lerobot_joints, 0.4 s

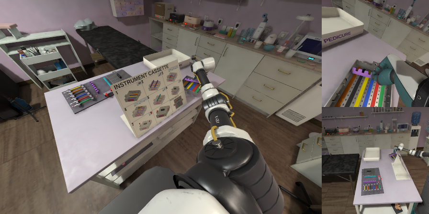R joints 40 56 50 26 -61 53, 472 -772 69, 30 7 -95, 24 -97 0, 0, tips 15 41 124, 16 52 126, 6 44 70, -10 40 62, -21 39 56. Torso joints 296. Base. Head -40 45. Camera 89 -59 553, 49 -45 -75, -64 -77 4
{"j1.pos": 40.3, "j2.pos": 55.6, "j3.pos": 50.0, "j4.pos": 26.5, "j5.pos": -61.3, "j6.pos": 52.7, "grip.pos": 0, "thumb_x.pos": 14.8, "thumb_y.pos": 40.9, "thumb_z.pos": 124.5, "index_x.pos": 16.4, "index_y.pos": 52.3, "index_z.pos": 125.8, "middle_x.pos": 6.4, "middle_y.pos": 43.8, "middle_z.pos": 70.2, "ring_x.pos": -10.2, "ring_y.pos": 40.5, "ring_z.pos": 62.0, "little_x.pos": -21.0, "little_y.pos": 39.2, "little_z.pos": 56.3, "t1.pos": 296.3, "forward.pos": 0.0, "left.pos": 0.0, "turn_left.pos": 0.0, "pan.pos": -40.1, "tilt.pos": 45.1}

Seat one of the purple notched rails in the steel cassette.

{"j1.pos": 44.5, "j2.pos": 55.6, "j3.pos": 46.2, "j4.pos": 21.8, "j5.pos": -65.5, "j6.pos": 46.9, "grip.pos": 17, "thumb_x.pos": 14.8, "thumb_y.pos": 24.0, "thumb_z.pos": 124.3, "index_x.pos": 14.4, "index_y.pos": 69.9, "index_z.pos": 125.7, "middle_x.pos": 6.3, "middle_y.pos": 43.6, "middle_z.pos": 74.6, "ring_x.pos": -10.2, "ring_y.pos": 41.5, "ring_z.pos": 64.2, "little_x.pos": -21.0, "little_y.pos": 39.2, "little_z.pos": 57.3, "t1.pos": 296.3, "forward.pos": 0.1, "left.pos": 0.1, "turn_left.pos": 0.0, "pan.pos": -40.1, "tilt.pos": 45.1}
